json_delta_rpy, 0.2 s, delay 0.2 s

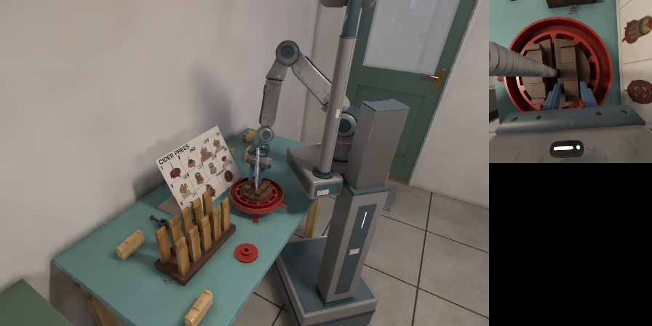R 104 390 101, -27 26 -93, 71 71 -1, 37. Base. Camera -982 698 894, 83 -20 -53, -22 -97 1

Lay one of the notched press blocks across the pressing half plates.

{"arm": {"position": {"x": 6.9, "y": -5.2, "z": 18.3}}}
